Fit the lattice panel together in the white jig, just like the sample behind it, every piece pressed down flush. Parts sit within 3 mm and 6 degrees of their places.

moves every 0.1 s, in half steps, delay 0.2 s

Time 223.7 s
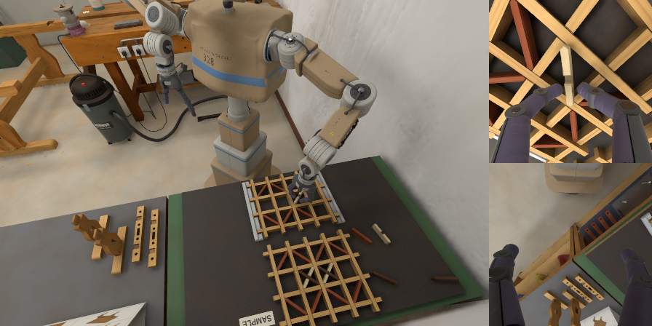C552 R435632427500600500583500444126t500426646i500574647e408548475 L552700361496600501579504438026t500521646i500479647e587604394

L501488508496588500500e500488498
L503494508496590498500
L503496510496592498500
L503496510498594498500
L503498510498592498500
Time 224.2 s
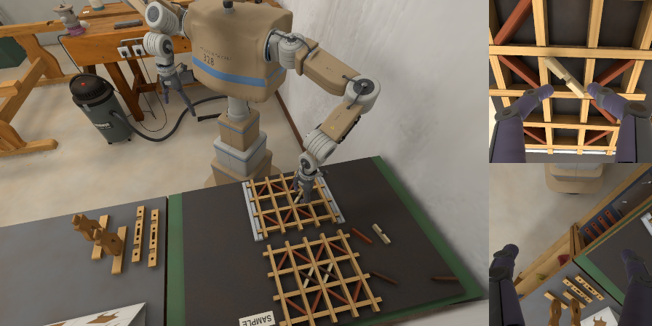C552 R435632427500600500583500444126t500426646i500574647e408548475 L553697363498600500510500401042t500529646i500471646e589601395

L503498508498586498500
L501500508498566498500
L500504506498544498500
L500512504500520500500
L500516504500506500500
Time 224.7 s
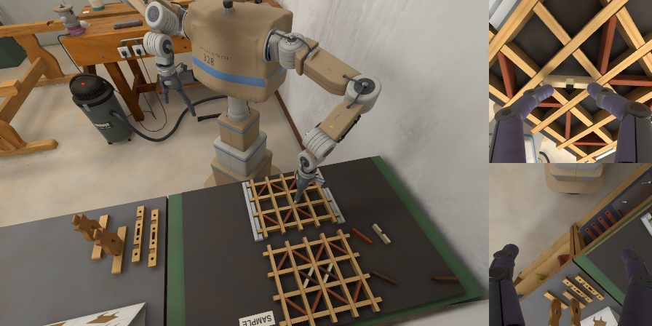C552 R435632427500600500583500444126t500426646i500574647e408548475 L554697364500600500449500414042t500529646i500471646e589601395

L500518504
L500526504
L502528502i500500501
L500526504t500498500i500503500
L500520504t500495499i500508499
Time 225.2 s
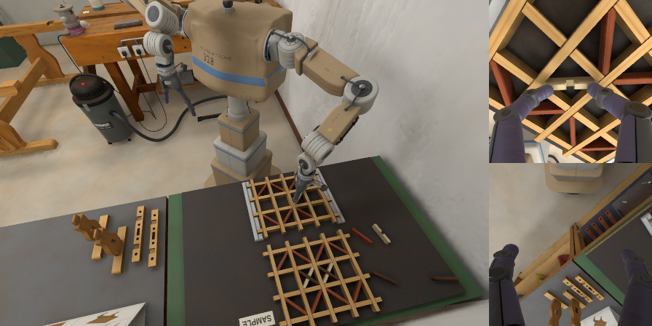C552 R435632427500600500583500444126t500426646i500574647e409548475 L554701364500600500444500417042t500529646i500471646e588602394

L500508504t500492498i500512498
L502484504t500491498i500514498
L502462506
L500462504t500507502i500491502
Li500488503
